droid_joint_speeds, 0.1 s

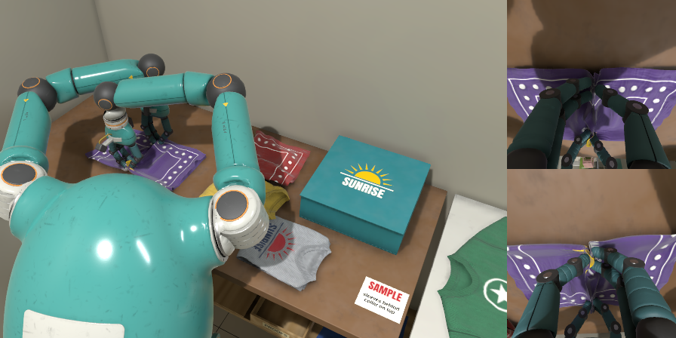R joints 139 20 -85 88 102 -83 26, 415 146 28, 7 -2 -100, 33 94 1, 0, tips 0 -10 145, 12 7 146, -12 4 147. L joints 119 53 -71 91 -82 98 -44, 535 103 26, -8 5 -100, -34 -94 -2, 3, tips 0 13 146, 12 -8 147, -12 -5 147. Torso joints 308. Base. Camera -488 -357 897, 73 12 -68, 16 -99 0

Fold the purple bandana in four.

[0.08, -0.01, 0.03, -0.02, 0.03, -0.08, 0.00, 1.00, 0.000, 0.000, 0.000, 0.000, 0.000, 0.000, 0.000, 0.000, 0.000, 0.06, 0.00, 0.04, -0.07, 0.09, 0.09, -0.04, 1.00, 0.000, 0.000, 0.000, 0.000, 0.000, 0.000, 0.000, 0.000, 0.000, 0.000, 0.000, 0.000, 0.00]
